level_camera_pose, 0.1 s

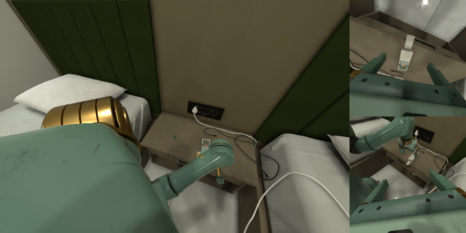R 255 392 -48, -23 52 83, 88 -26 41, 110. L 173 561 270, 7 94 34, -98 0 21, 110. Camera 680, 0 69 72, 100 0 0
R564598238477552583588474541110 L543640317507594534402500521110

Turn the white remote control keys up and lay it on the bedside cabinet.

done
